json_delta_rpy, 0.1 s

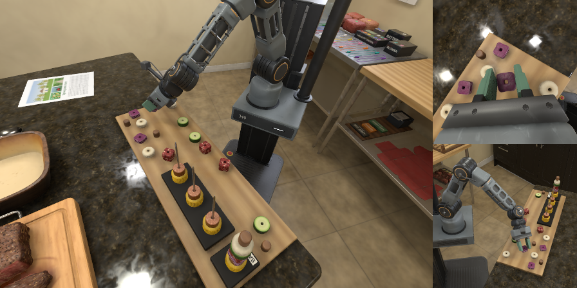R 452 -320 86, 15 -70 -70, -98 -21 0, 34. Base. Camera 908 151 552, -62 -27 -74, -45 89 5

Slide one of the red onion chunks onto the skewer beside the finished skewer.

{"arm": {"position": {"x": 10.8, "y": 19.1, "z": 9.4}, "rotation": {"roll": 0.0, "pitch": 0.0, "yaw": 3.1}, "grip": 0.34}}
